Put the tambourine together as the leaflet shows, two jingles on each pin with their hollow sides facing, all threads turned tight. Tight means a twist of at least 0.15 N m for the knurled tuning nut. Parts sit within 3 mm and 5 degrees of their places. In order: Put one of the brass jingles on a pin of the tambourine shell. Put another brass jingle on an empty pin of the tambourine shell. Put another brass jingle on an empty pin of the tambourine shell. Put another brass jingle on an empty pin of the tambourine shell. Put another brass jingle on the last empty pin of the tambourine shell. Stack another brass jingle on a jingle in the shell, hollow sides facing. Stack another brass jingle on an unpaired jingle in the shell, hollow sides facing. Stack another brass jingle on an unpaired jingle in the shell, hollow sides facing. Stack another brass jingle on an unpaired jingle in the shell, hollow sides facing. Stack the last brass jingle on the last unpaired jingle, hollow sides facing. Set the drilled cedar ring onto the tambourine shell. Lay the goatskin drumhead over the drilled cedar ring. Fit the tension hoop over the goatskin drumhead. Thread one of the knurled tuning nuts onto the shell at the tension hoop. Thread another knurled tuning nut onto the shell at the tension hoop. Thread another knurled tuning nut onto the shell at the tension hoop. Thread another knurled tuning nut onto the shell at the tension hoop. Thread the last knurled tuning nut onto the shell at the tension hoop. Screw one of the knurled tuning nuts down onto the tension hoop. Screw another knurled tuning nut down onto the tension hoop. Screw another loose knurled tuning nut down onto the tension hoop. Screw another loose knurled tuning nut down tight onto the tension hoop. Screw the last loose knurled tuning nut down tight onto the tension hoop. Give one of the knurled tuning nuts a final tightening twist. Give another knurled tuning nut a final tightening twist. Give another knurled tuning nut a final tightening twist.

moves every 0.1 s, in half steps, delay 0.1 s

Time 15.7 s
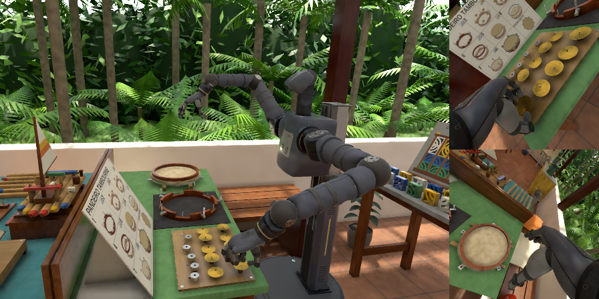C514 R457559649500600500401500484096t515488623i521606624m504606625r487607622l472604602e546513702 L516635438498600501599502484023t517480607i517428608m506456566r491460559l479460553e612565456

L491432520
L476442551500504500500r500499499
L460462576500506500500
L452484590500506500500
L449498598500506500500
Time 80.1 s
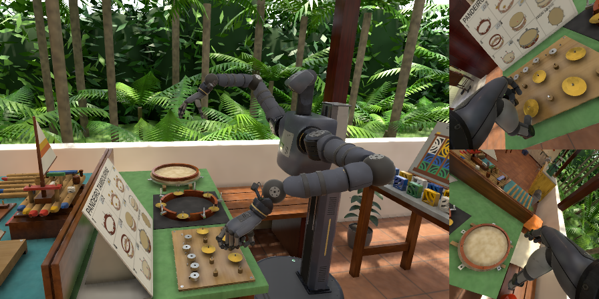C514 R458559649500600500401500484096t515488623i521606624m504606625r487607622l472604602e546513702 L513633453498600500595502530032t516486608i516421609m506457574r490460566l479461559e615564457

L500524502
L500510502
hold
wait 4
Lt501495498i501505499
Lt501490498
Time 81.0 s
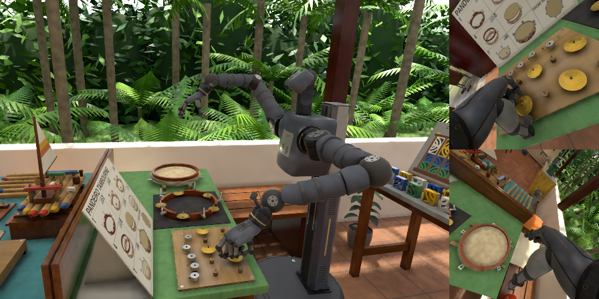C514 R457559649500600500401500484096t515488623i521606624m504606625r487607622l472604602e546513702 L513639453498600499595503530032t516486608i516421609m506457574r490460566l479461559e613565456

Lt500495498
Lt500496499i501505499
Li500505500
Lt500500501i500504500
L500500498t500501500i500500499m500500499r500500499
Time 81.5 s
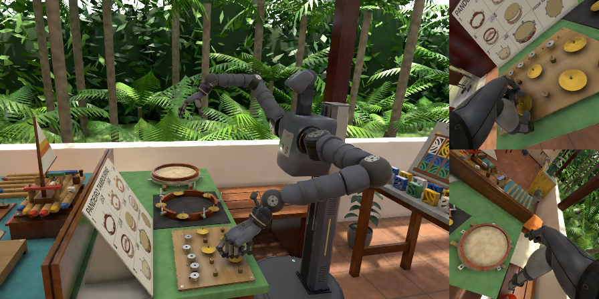C514 R458559649500600500401500484096t515488623i521606624m504606625r487607622l472604602e546513702 L513639453498600499595503530021t517478606i517429608m506457574r490460566l479461559e613565456

Li500500499m500500497r500500497l500500498
Lt500497499i500503499
Lm500500497r500500497l501500497
Lm500500497r500500497
Lt500497499i500502500m500500497l501499498
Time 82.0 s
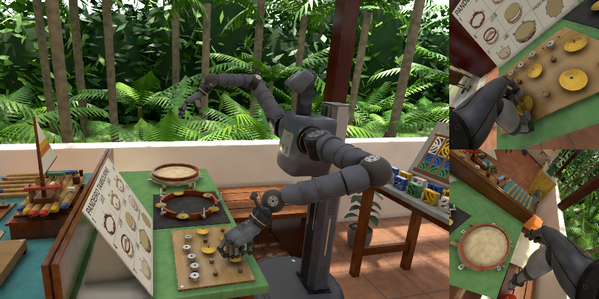C514 R458559649500600500401500484096t515488623i521606624m504606625r487607622l472604602e546513702 L513639452498600499595503530019t517478606i517432607m506457571r490460563l479461557e613565456

Lt500497499r500499498l500499498
hold
Lt500499500i500498501m500500501r500499500l500500501
Lt499505501i499492502m500500504r500500502
Lt498508502i498488503m500500506r500502504l500500503
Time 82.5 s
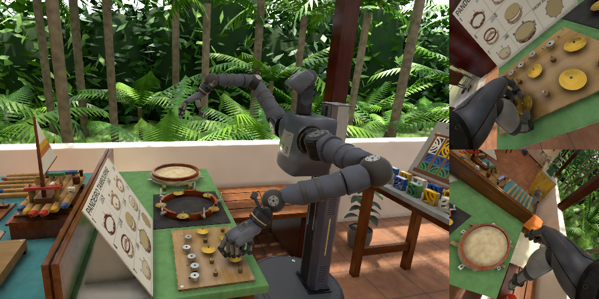C514 R458559649500600500401500484096t515488623i521606624m504606625r487607622l472604602e546513702 L513639453498600499595503530017t517477607i517433606m506457568r490459560l479460555e613565456

Lt498507501l500500503
Lt499504500r500500502l500500502
Lt500502500i500498500r500500502l500500501
Lr500499501l500501501
Lr500499501
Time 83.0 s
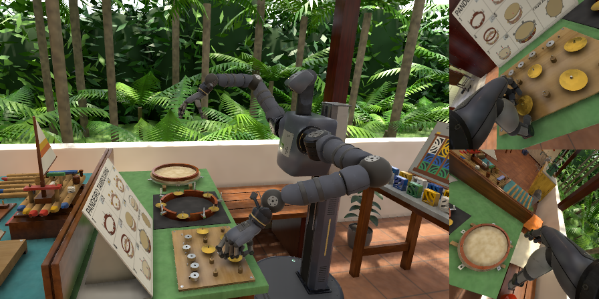C514 R458559649500600500401500484096t515488623i521606624m504606625r487607622l472604602e546513702 L513639452498600499595503530032t515486608i516421609m506457574r490460565l478460559e613565456

hold
Lr500500501
hold
hold
L500502500
L498504500
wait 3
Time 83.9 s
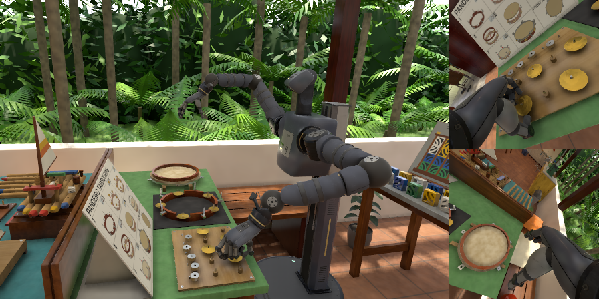C514 R457559649500600500401500484096t515488623i521606624m504606625r487607622l472604602e546513702 L512640452498600499595503530032t515486608i516421609m506457574r490460566l478461559e612565456

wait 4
Lt501492498i501507498
L502498502t500498500i500502500l501500500
Lt500498500i500502500m500500498r500500498l501500498
Lt501496499i501504499m499500500r499500500l501500500
L500500500t501498499i501502499m500500501l500500501
Lt501497499i501505499r500500501
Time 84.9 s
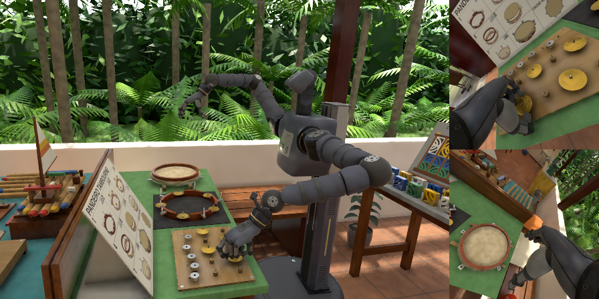C514 R458559649500600500401500484096t515488623i521606624m504606625r487607622l472604602e546513702 L513640453498600499595503530023t516480607i517427608m506457573r490460566l479461559e613565456

Lt500497500
Lt500500499i500501500
Li500502499m500500499r500500499l500500499
Lt500499499i500503499m500500497r500500497l501500497
Lt500497499i500504499
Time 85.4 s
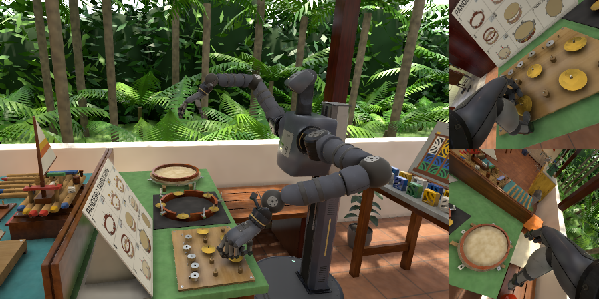C514 R457559649500600500401500484096t515488623i521606624m504606625r487607622l472604602e546513702 L513640453498600499595503530023t517480606i517428608m506457574r490460566l478461559e613565456

Lm500500497r500500497l501500497
Lm500500497r500500497
L500498500m500500497l500499498
L500490500m500500497r500499498
L500476500
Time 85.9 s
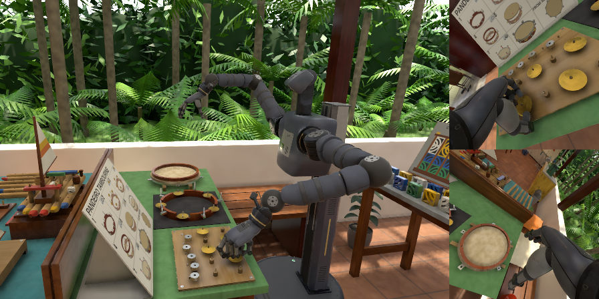C514 R457559649500600500401500484096t515488623i521606624m504606625r487607622l472604602e546513702 L513639453498600499595502530022t517479606i517428608m506456569r490460561l479460555e613565456

L500450500
L500430504
L495426528
L487434555
L480460581
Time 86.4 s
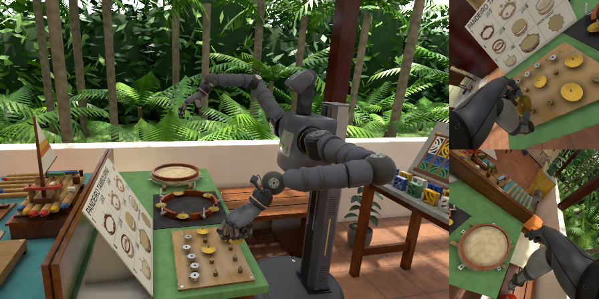C514 R458559649500600500401500484096t515488623i521606624m504606625r487607622l472604602e546513702 L512624457497600499595503530022t517479606i517428608m506456567r490459560l479460554e616563457

L475486599
L473500607
L473502607
L475502607
L475500607
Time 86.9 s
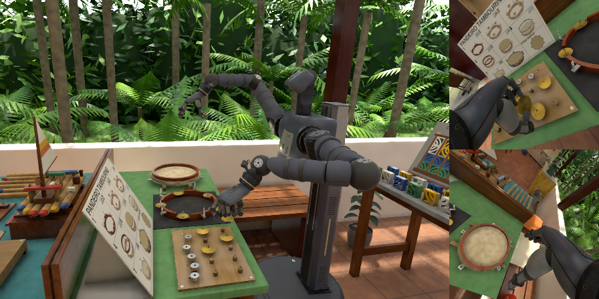C514 R457559649500600500401500484096t515488623i521606624m504606625r487607622l472604602e546513702 L505621484498600499595503530022t517479606i517428608m506456567r490459560l479460554e604567455

L475500607e406522506
L475500607
L475498607
L475500607
L475500607
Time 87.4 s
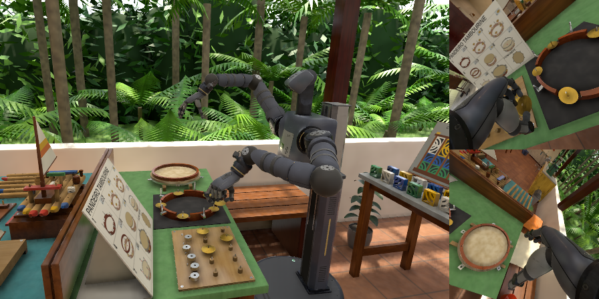C514 R457559649500600500401500484096t515488623i521606624m504606625r487607622l472604602e546513702 L499621513497600499595503530022t517479606i517428608m506456567r490459560l479460554e579574458

L475500607e388520551
L475500607e391514559
L473500607
L475500607
L475502607
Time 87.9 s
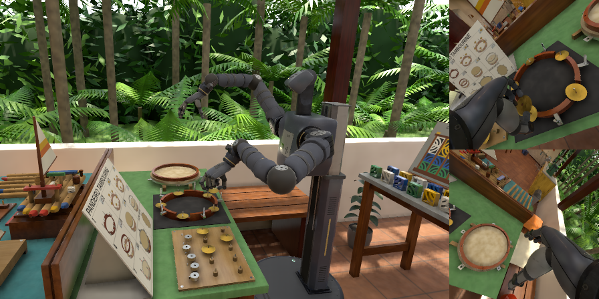C514 R457559649500600500401500484096t515488623i521606624m504606625r487607622l472604602e546513702 L491621546498600499595502530022t517479606i517428608m506456567r490459560l479460554e543581477

L475504605e422510584
L477512597e436508581
L485532569
L492552538
L497550514
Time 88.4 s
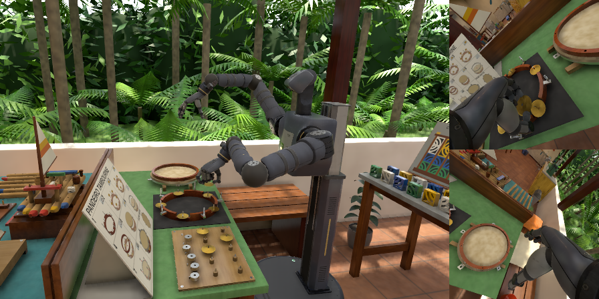C514 R457560650500600500401500484096t515488623i521606624m504606625r487607622l472604602e546513702 L486626567498600499595502530022t517479606i517428608m506456567r490459560l479460554e529584495

L500534502
L500520498
hold
hold
L502500500
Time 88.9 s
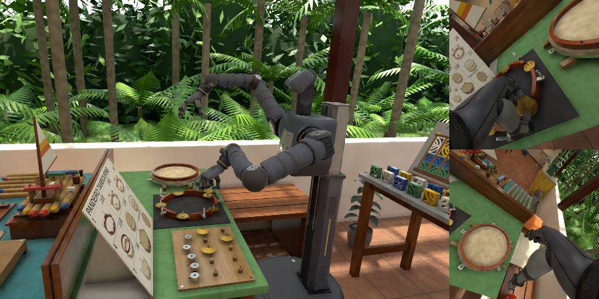C514 R457559649500600500401500484096t515488623i521606624m504606625r487607622l472604602e546513702 L486633567498600499595503530022t517479606i517428608m506456567r490459560l479460554e530589497

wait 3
L498500500
L498502502
L498506502
L500508500
L500510500
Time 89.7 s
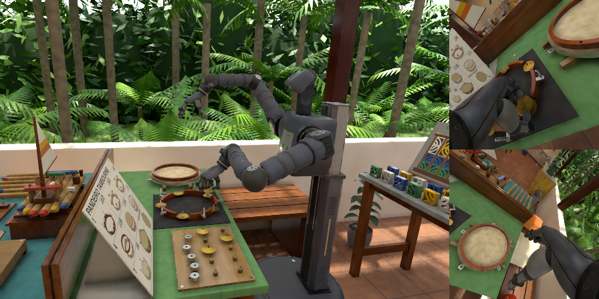C514 R457559649500600500401500484096t515488623i521606624m504606625r487607622l472604602e546513702 L485633568498600499595502530022t517479606i517428608m506456567r490459560l479460554e530589497

L500510500
L500510500
L500510500
L500510500
L500510500
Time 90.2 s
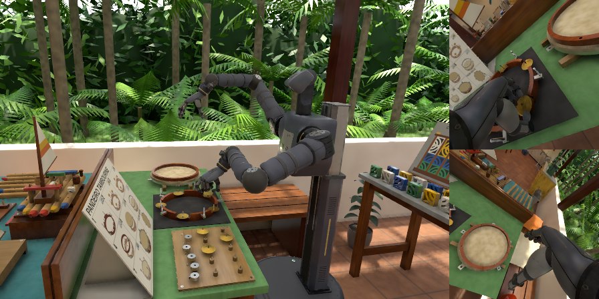C514 R457559649500600500401500484096t515488623i521606624m504606625r487607622l472604602e546513702 L485636568498600499595503530022t517479606i517428608m506456567r490459560l479460554e530591497

L500508500
L500504500
hold
hold
Lt500499500i501502499
Lt500499500i500501500
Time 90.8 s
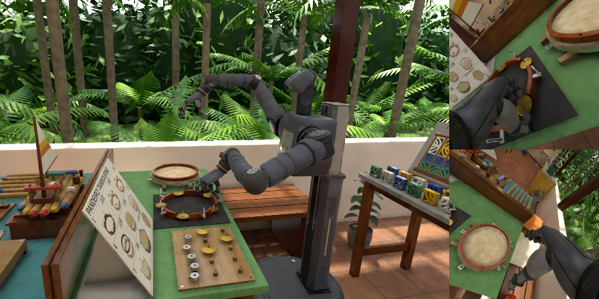C514 R457559649500600500401500484096t515488623i521606624m504606625r487607622l472604602e546513702 L485638568498600499595503530022t517479606i517428608m506456567r490459560l479460554e530592497

Lt500502500i500498500
Lt498503500i499497500
Lt499504500i499495500
Lt499505502i499494501m500500503r500500502l500500502
Lm500500505r500500503l500501504
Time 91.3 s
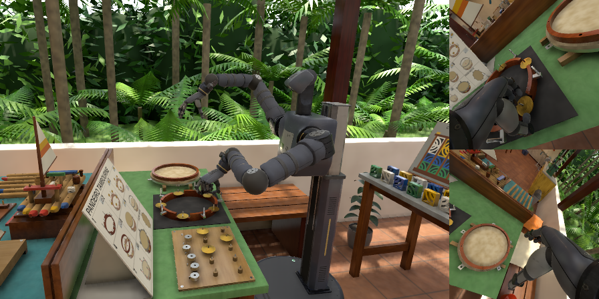C514 R457559649500600500401500484096t515488623i521606624m504606625r487607622l472604602e546513702 L485638568498600499595503530028t516483607i516424608m506456567r490459560l479460555e530592497

Lt500502501i500498501m500500505r500499503
Lm500500504r500500502
Lr500500502l500500502
L500490500
L500470500r500500502e494482498
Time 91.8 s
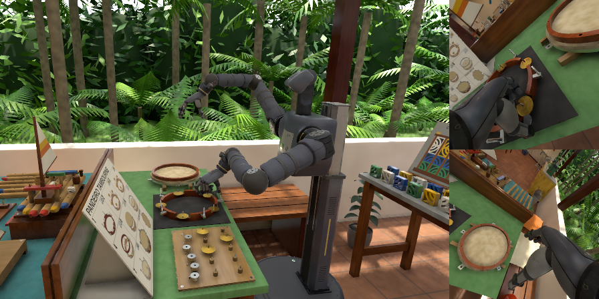C514 R457559649500600500401500484096t515488623i521606624m504606625r487607622l472604602e546513702 L485638568498600499595502530032t516485608i516420609m506457574r490459565l478461559e530592497

L500444494e492466492
L503420484e495454486
L504426458500502500500
L506460422500506500500
L507488398500508500500
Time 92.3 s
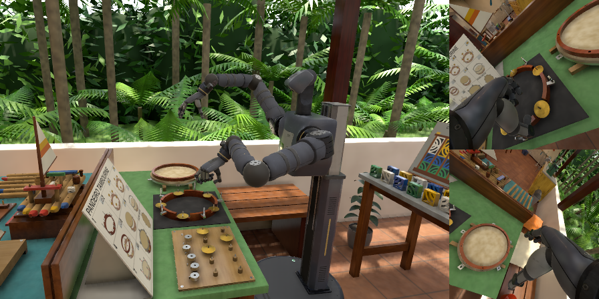C514 R457559650500600500401500484096t515488623i521606624m504606625r487607622l472604602e546513702 L486622561497600499596503529032t516485608i516420609m506457574r490459566l478461560e530583493

L505500390500506500500
L505504390500506500500e586484420
L507502392500506500500
L507502392500506500500
L507504392500506500500
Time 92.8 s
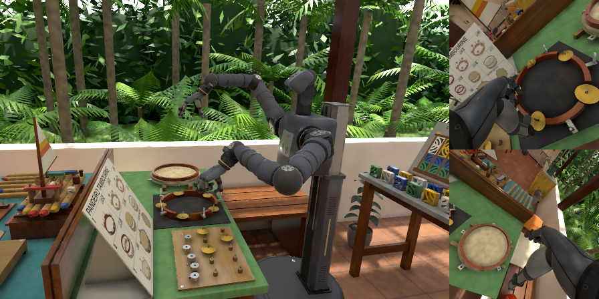C514 R457559649500600500401500484096t515488623i521606624m504606625r487607622l472604602e546513702 L487622532497600499597503523032t516485608i516420609m506457574r490459566l478461560e552579470

L507504392500506500500
L507502392500506500500
L505502392500506500500
L505502392500506500500
L507504390500506500500
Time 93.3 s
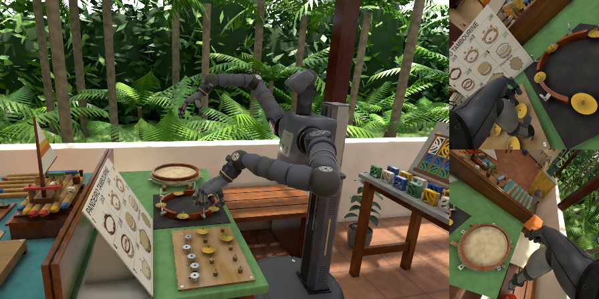C514 R458559649500600500401500484096t515488623i521606624m504606625r487607622l472604602e546513702 L489622502497600499599503517032t516485608i516420609m506457574r490459566l478461560e577575458

L507504390500506500500
L507502392500506500500
L505502392500506500500
L505514402500506500500
L506532418500506500500
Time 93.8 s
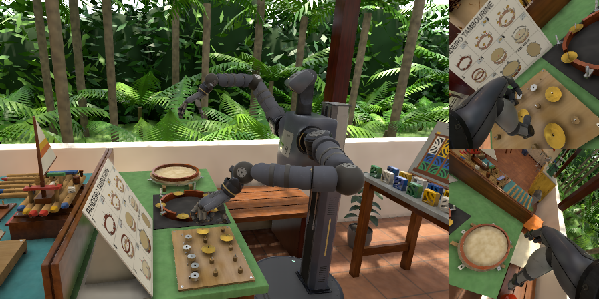C514 R458559649500600500401500484096t515488623i521606624m504606625r487607622l472604602e546513702 L490623472497600500599503511032t516485608i516420609m506457574r490459566l478461560e593571455

L505550444
L501560474
L500556494498500500500
L500542500e492502500
L500526502
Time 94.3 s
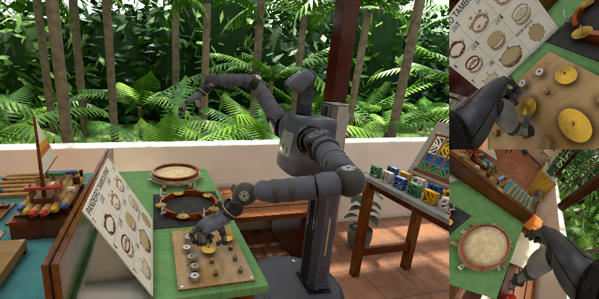C514 R457559649500600500401500484096t515488623i521606624m504606625r487607622l472604602e546513702 L491637462498600500600502509032t516485608i516420609m506457574r490459566l478461560e595573455

L500510502
hold
L500500500
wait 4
Lt501495498i501508498
Li501510498
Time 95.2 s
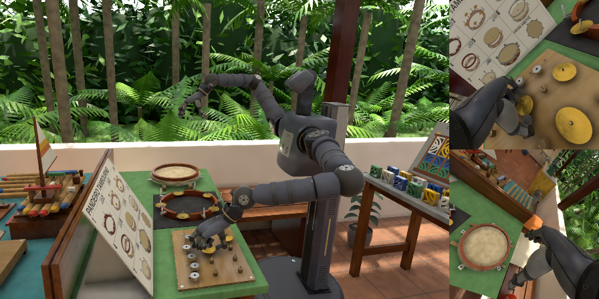C514 R457559649500600500401500484096t515488623i521606624m504606625r487607622l472604602e546513702 L491640462498600500600502509032t516485608i516420609m506457574r490459566l478461560e594573455

L502500502i500503499
Lt500496500i500503500
hold
Lt500499500i500501500
Li500501499m500500499r500500499l501500499
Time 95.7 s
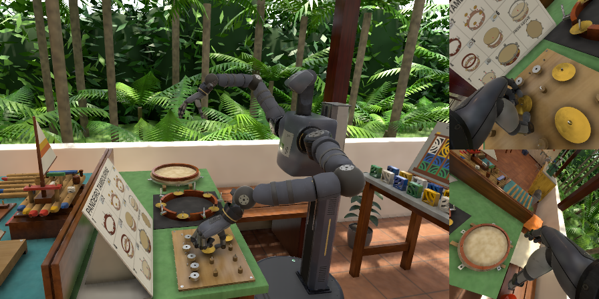C514 R458559649500600500401500484096t515488623i521606624m504606625r487607622l472604602e546513702 L491639462498600500600502509021t516479607i517429608m506457574r490459566l478461560e594572455

Li500502499m500500497r500500497l501500497
Lt500497499i500504499
Lm500500497r500500497l500500497
Li500502500m500500497r500500497
L498500500m500500497l500499498
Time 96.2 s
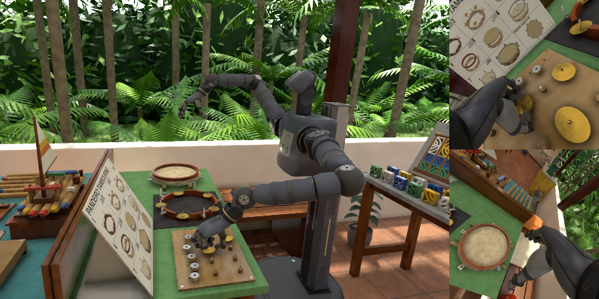C514 R458559649500600500401500484096t515488623i521606624m504606625r487607622l472604602e546513702 L491639462498600500600502509019t516479606i517432607m506457571r491459563l479461557e594572455

Lr499499498
Li500500501
Lt499502500i499495501m500500502r500500502l500500502
Lt498506502i498490502m500500505r500499503l501502503
Lt498506502i498489502m500500506r500500504l500502503
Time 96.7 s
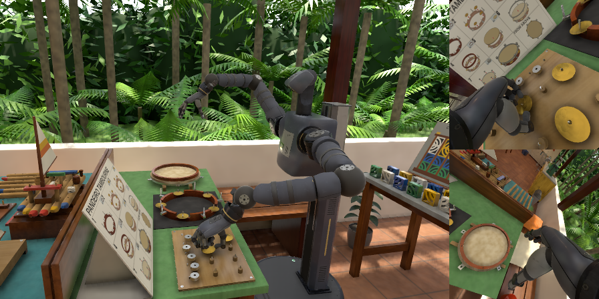C514 R458559649500600500401500484096t515488623i521606624m504606625r487607622l472604602e546513702 L491639462497600500600503509021t516479607i517429608m507457569r490459562l479460556e594572455

Lt500505501r500500502l500501502
Lr500500502
Lr500501501l500499501
Lr500501501
Lr500501501
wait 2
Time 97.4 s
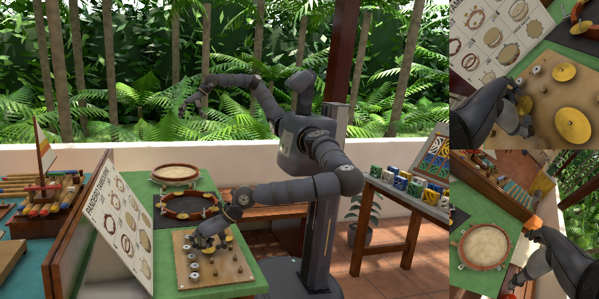C514 R457559649500600500401500484096t515488623i521606624m504606625r487607622l472604602e546513702 L491639462498600500600502509032t516485608i515420609m506457574r490460566l478461559e594572455

hold
hold
L500502500
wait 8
Lt500495498i501508498
L500502500t501495498i502510498
Li501505499
